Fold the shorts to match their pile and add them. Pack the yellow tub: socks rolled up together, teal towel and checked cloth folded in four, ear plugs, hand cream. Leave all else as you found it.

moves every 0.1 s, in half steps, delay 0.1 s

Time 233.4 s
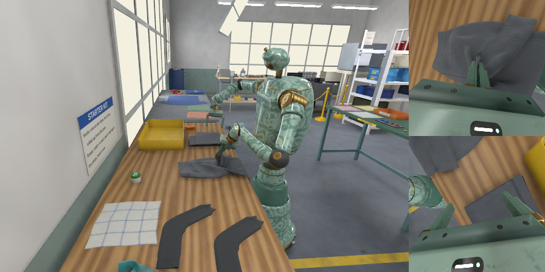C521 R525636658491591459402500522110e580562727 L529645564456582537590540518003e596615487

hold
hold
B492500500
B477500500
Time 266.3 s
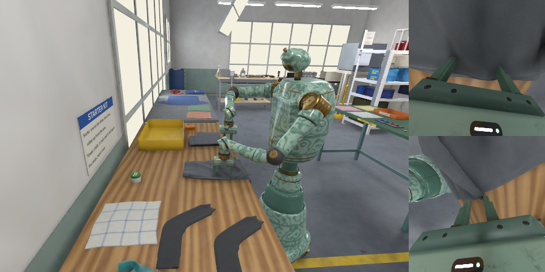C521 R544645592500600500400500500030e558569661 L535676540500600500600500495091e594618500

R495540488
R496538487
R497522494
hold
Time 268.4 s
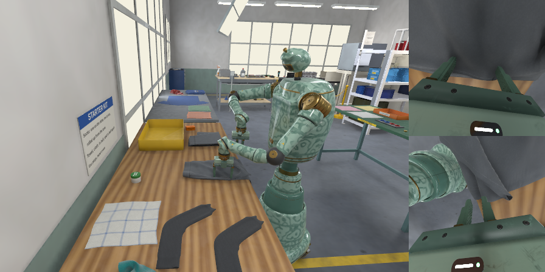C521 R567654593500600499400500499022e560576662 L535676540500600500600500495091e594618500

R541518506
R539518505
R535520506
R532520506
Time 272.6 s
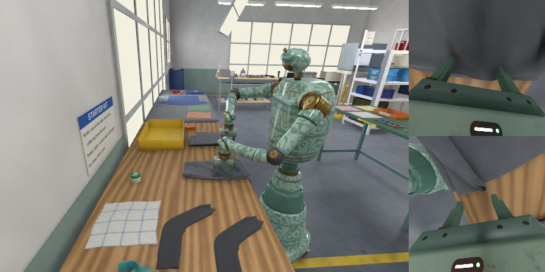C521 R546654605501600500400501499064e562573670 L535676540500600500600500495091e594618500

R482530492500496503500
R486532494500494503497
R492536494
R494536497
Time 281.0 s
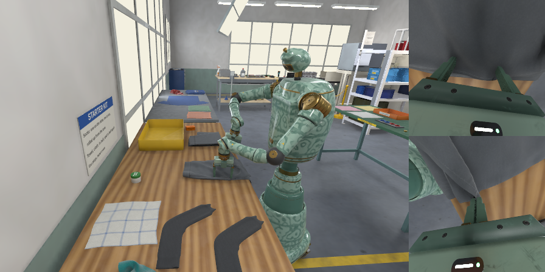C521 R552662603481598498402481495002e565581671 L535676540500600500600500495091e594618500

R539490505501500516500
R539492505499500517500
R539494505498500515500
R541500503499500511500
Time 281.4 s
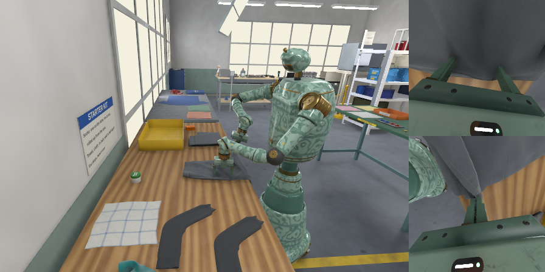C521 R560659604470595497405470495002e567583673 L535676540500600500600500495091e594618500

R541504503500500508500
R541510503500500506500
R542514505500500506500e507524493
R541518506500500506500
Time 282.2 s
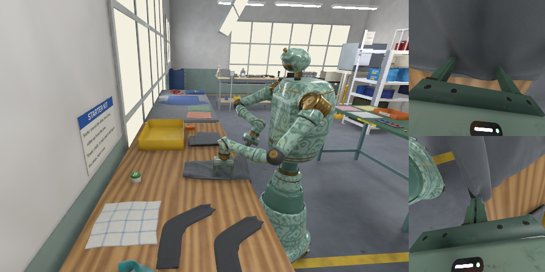C521 R577664606459591496409459496002e572594672 L535676540500600500600500495091e594618500

R517526504
R514528503
R513530502
R510532502
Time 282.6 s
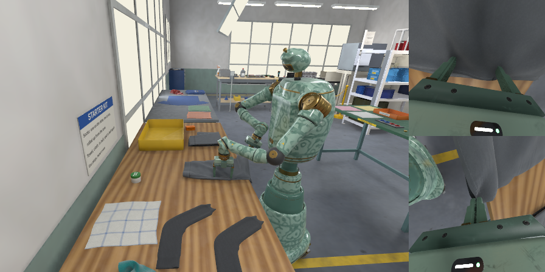C521 R581670607458591496409458496002e574599672 L535676540500600500600500495091e594618500

R508532503e503510492
R504520502
hold
R500500500
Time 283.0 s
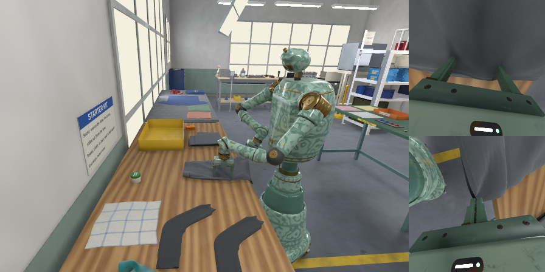C521 R583676607458591496409458496002e575601670 L535676540500600500600500495091e594618500

hold
R500500500500500500518
R503498500
R506494500500500500518
R508490500
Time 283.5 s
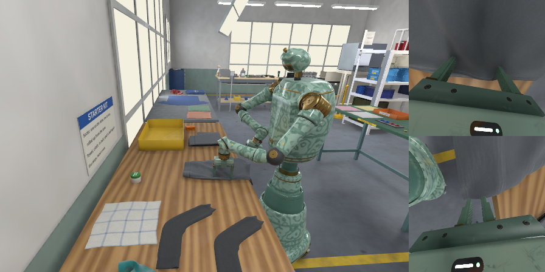C521 R583676607458591496409458496020e576601670 L535676540500600500600500495091e594618500

R510486502500500500503
R511476501
R508466500500500500508
R503456500
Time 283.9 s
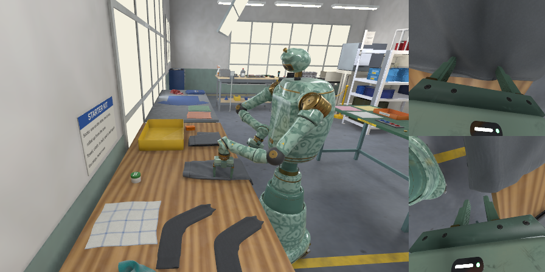C521 R585673608458591496409458495031e576601671 L535676540500600500600500495091e594618500

R500466500
R500486500
hold
hold
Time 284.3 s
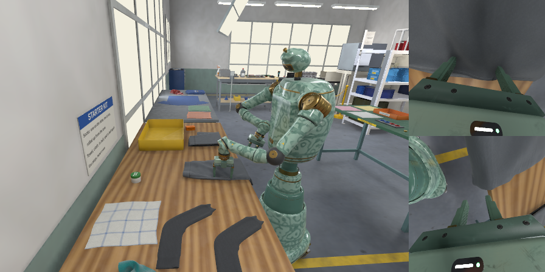C521 R586666608458591496409458495039e576600673 L535676540500600500600500495091e594618500

R487486495502502493506
R478472493502504485513e472462499
R472468490501504480500 L500506500
R471470489501504477508
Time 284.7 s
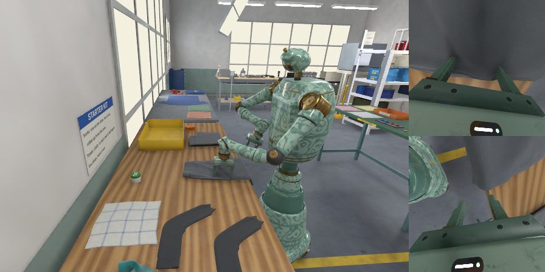C521 R583663607463593497407463497052e573596673 L535676540500600500600500495091e594618500

R468472489501506477500
R465474489501506477508
R462478488501506477500
R458482487501506475509
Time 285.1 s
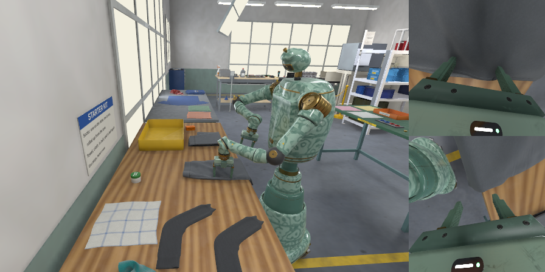C521 R576657604479598499402479500068e568587673 L535676540500600500600500495091e594618500

R457486485501506475500
R451490482500506476503
R441496480
R430502477500500494504
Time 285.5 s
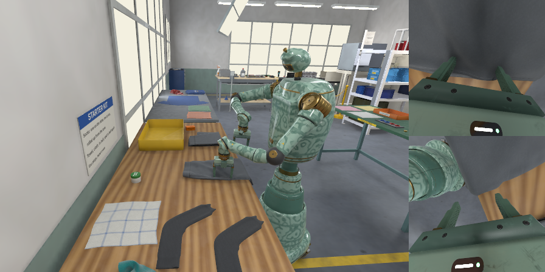C521 R567654601498600501400498505080e565580671 L535676540500600500600500495091e594618500

R420508475
R416512474499500501503
R419516474
R427520477500500503503
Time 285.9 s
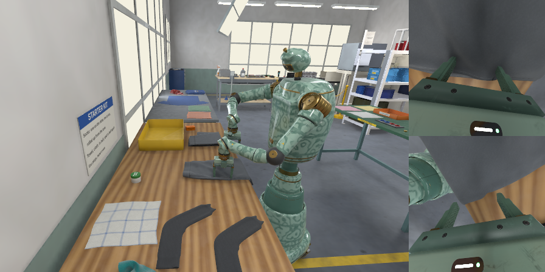C521 R550656596501600500400501505087e562580664 L535676540500600500600500495091e594618500

R444522483
R461524490
R479532495
R493538498
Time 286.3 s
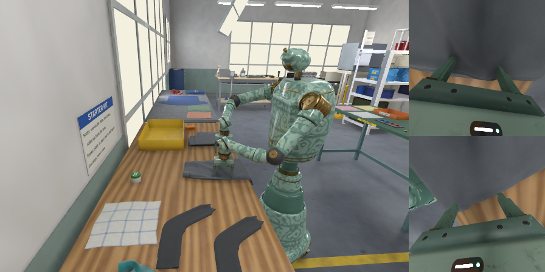C521 R538661592500600501400500505090e560583657 L535676540500600500600500495091e594618500

R499550501
R500556500
R500536500500500500500
R500512500
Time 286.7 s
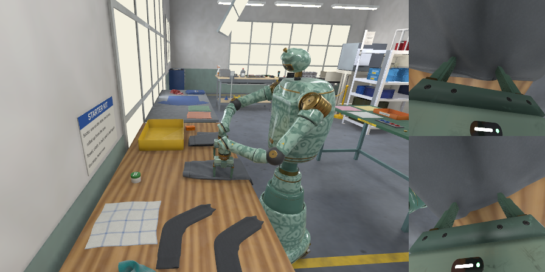C521 R537671592500600500400500505090e562589654 L535676540500600500600500495091e594618500

hold
hold
hold
R500502500
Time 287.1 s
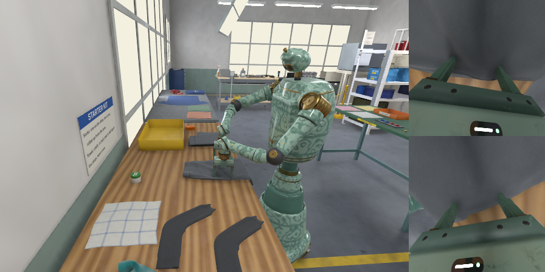C521 R537672592500600500400500505090e562590654 L535676540500600500600500495091e594618500

R500506500
R500508500
R500508500 L501508499
R500508500
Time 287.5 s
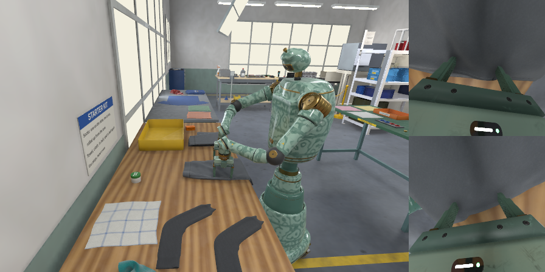C521 R537674592500600500400500505090e562591653 L535676540500600500600500495091e594618500

R500508500 L501506499
R500508500
R500508500
R500506500
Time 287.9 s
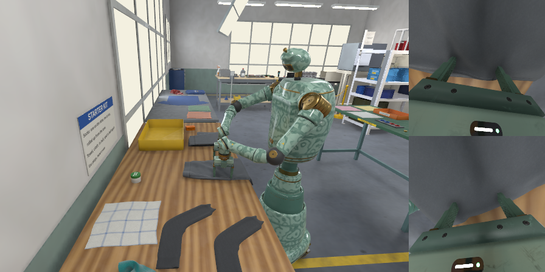C521 R537675592500600500400500505090e563592653 L535676540500600500600500495091e594618500

R500506500
R500506500 L501508499
R500506500
hold
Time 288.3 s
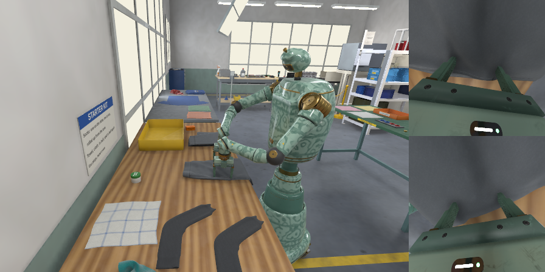C521 R537676592500600500400500505090e563592653 L535676540500600500600500495091e594618500

R500506500
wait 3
R500506500501500501494 L500508500500500500493
hold
hold
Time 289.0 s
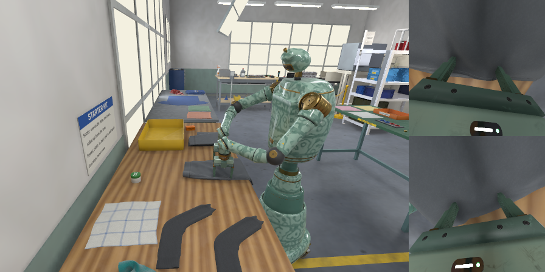C521 R537676592500600501400500505089e563593652 L535676540500600500600500495091e594618500

R500508500 L501506499499500501504
hold
R499506501 L500508500500500500500
L500508500500500500497
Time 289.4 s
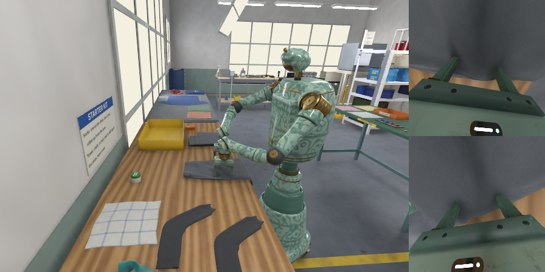C521 R537677591501600501400501505084e563593652 L535676540500600500600500495085e594618500

hold
hold
R499508501
R499508501499502501493 L501506499500500500495
hold
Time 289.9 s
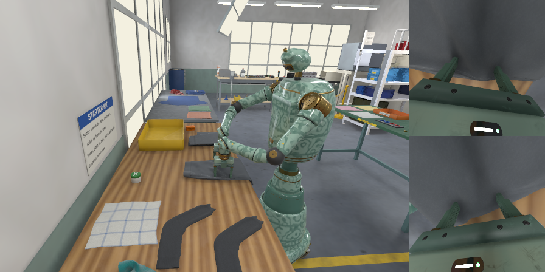C521 R537677591501600501400501505084e563593652 L535676540500600500600500495078e594618500

R499506501 L500508500
hold
R499506501501500504494 L501508499500500500493
R499508501
R497508503501500501497
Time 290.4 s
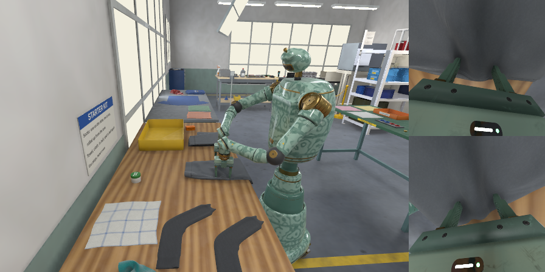C521 R537676591501600500400501505071e563593653 L535676540500600500600500495071e594618500

hold
R496506501500500503495 L501508499500500500493
hold
hold
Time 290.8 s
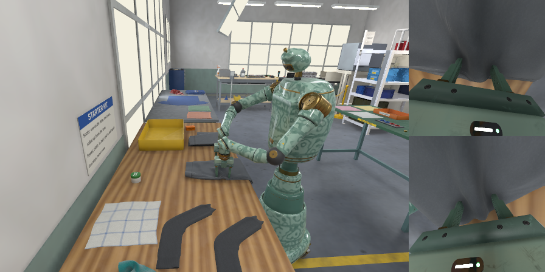C521 R537676591501600500400501505065e563593652 L535676540500600501600500495065e594618500

R497508503
R497508503501500501493 L500508497500500500493
hold
R496506501
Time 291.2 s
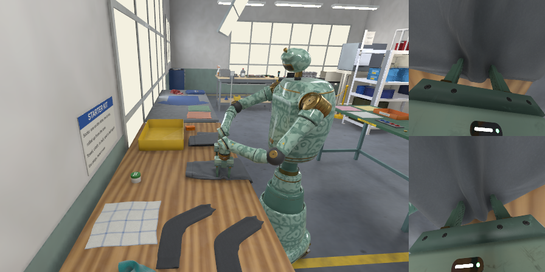C521 R537677591501600500400501505058e563593652 L535676540500600501600500495058e594618499

hold
R497508503500502503493 L500508500497500500493
hold
R499506501501500501500
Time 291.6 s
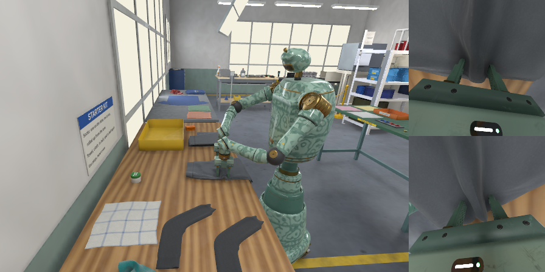C521 R537677591501600500400501505051e563593652 L535676540500600500600500495052e594618500

hold
R499508501501500501494 L501508499500498500493
hold
R497508503500500503497 L501508499500500500500
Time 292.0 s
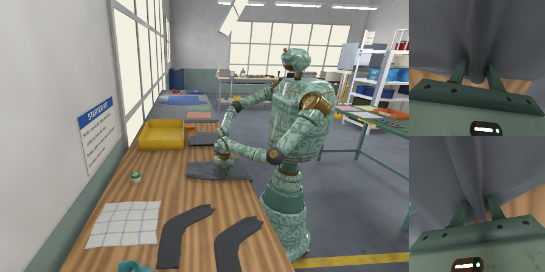C521 R537677591501600500400501505046e563593652 L535676541500600500600500495046e594618500

hold
R497506503501500501495 L501508499500500500493
hold
hold
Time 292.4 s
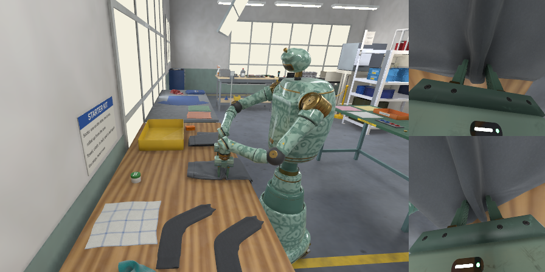C521 R537676591500600500400500505039e563593652 L535676541499600500600501495039e595618500

R499508501
R499508501499500501493 L500508497499500499493
hold
hold
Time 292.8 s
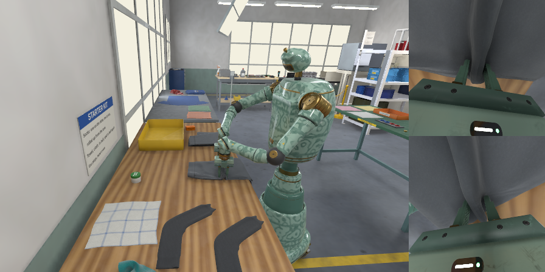C521 R537676591500600500400500505033e563593653 L535676540500600500600500495033e594618500

R497506503
R497508503501500501493 L500508497500500500493
hold
R499506501 L501508499
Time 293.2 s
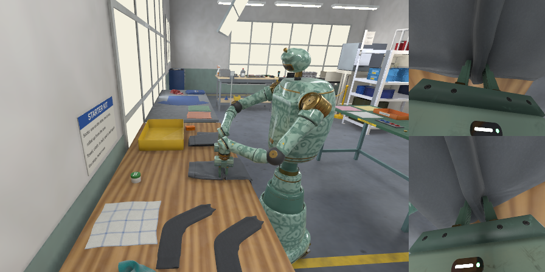C521 R537676591500600500400500505027e563593653 L535676540500600500600500495027e594618500

hold
R499508501501502501492 L501508499499500499493
hold
R499508501500500500500 L501508499
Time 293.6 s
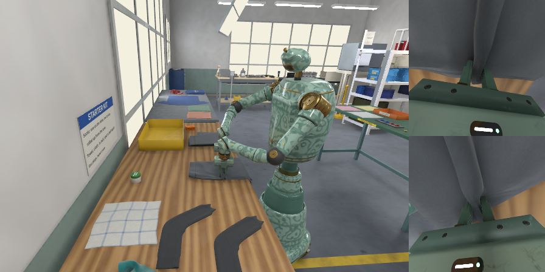C521 R537676591500600500400500505020e563593653 L535676540499600500600501495021e594618500

R499506501
R499506501500500500493 L501508499500500500492
R499508501
hold
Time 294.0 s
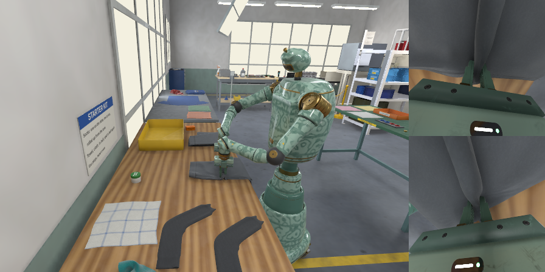C521 R537676591500600500400500505014e563593653 L535676541499600500600501495015e594618499

hold
R499506501500500500494 L501510499500500497494
hold
R501508501 L503508497499500499494
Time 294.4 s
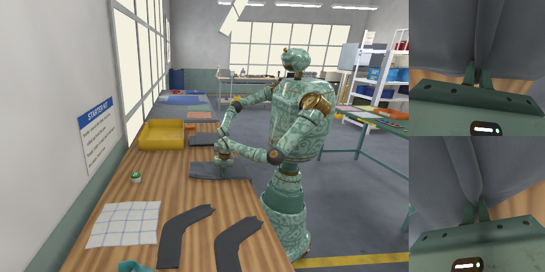C521 R537676591500600500400500505009e563593653 L534676541499600500600501495011e594618500

L503508497499500499494
hold
hold
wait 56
R501496501 L503498497
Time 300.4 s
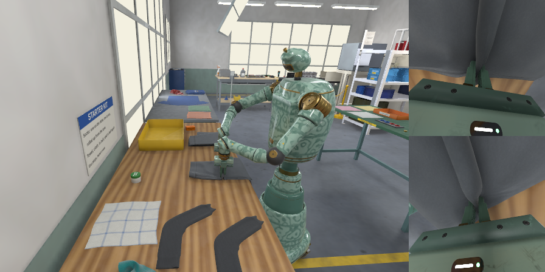C521 R537676591500600500400500505009e563593653 L535675541499600500600501495008e594618500

R501486501 L503488497
R499476501 L501478499
R500472500 L501472499
R503470500 L500470500
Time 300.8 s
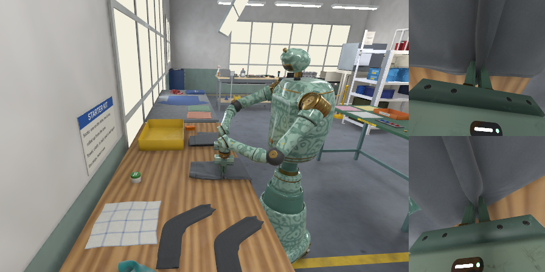C521 R537673592500600500400500505008e562591654 L535672540500600500600500495008e594618499

R500470500 L500470500
R500468500 L500468500
R500468500 L500466500
R500466500 L501466501
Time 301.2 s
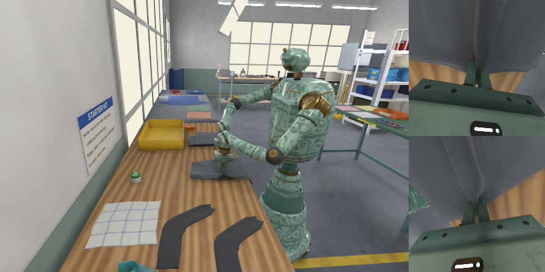C521 R537666591500600500400500505008e561588656 L535666540500600500600500495008e593616497

R501468501501500499500 L501468499
R500468500 L500468500
R501470499 L500470500
R503470500 L501472499
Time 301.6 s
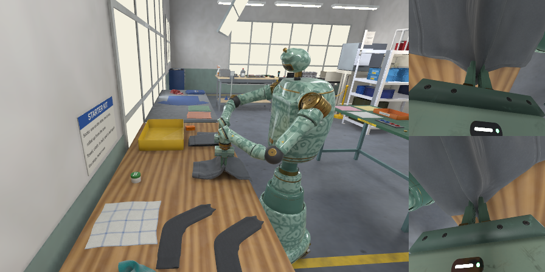C521 R537659591500600500400500505008e560584657 L535658540500600500600500495008e591614496

R501472501 L501472499
R500474500 L500472500
R500476500 L501476501
R501486501 L501486501
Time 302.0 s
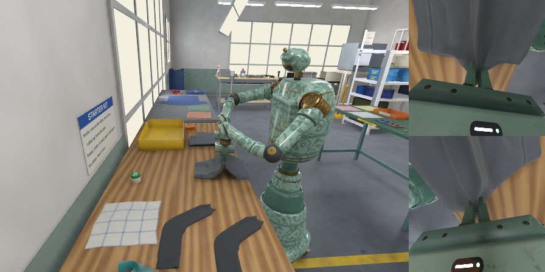C521 R537653591500600500400500505008e559580658 L535653540500600500600500495008e589612495

R503494500
hold
hold
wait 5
R500496500 L501496499
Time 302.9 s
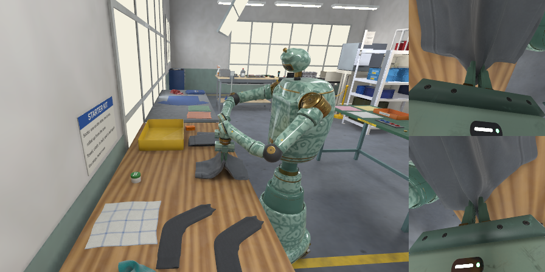C521 R537652591500600500400500505008e559579658 L535652540500600500600500495008e589611494

R500486500500498500500 L501486499500498500500
R500472500 L503474500e493492498
R500466500500498500500 L503468500500498500500
R501464501500498500500 L503466500500498500500
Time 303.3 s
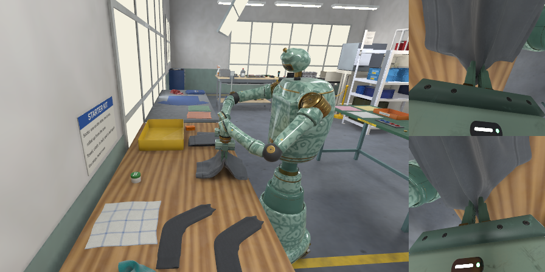C521 R537648591500600500400500504008e559577658 L535648540500600500600500496008e588610494

R500464500 L503464497499498499500
R500464500500498500500 L504464499499496499500
R497460500500496500500 L503462500
R499460501500496500500 L503462500500498500500e478460479
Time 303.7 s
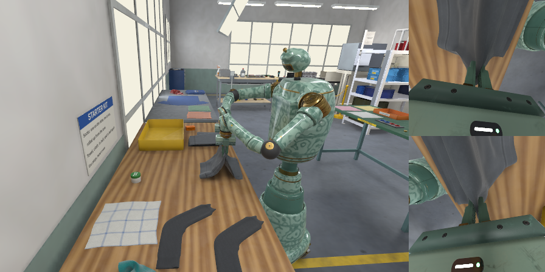C521 R536641591500600500400500503008e558572659 L535640540500600500600500498008e585605491

R500458500 L501460499500498500500
R499458499500498500500 L501460499500496500500
R497456500500496500500 L501458499
R496456501500496500500 L500456500500498500500
